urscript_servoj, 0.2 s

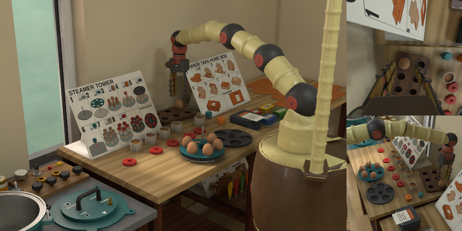R joints 44 59 9 40 0 72 71, 632 -569 101, 0 0 -100, -91 42 0, 55. Torso joints 226. Base. Camera 75 1824 928, 22 -91 -36, -97 -24 0
servoj([0.7592, 1.0274, 0.1569, 0.6915, 0.0032, 1.2600, 1.2434])
rq_move(149)
set_torso([0.226])
set_base([0.000, 0.000, 0.0000])

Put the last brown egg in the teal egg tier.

servoj([0.7589, 1.0365, 0.1638, 0.6928, 0.0031, 1.2429, 1.2437])
set_base([0.000, 0.000, 0.0001])
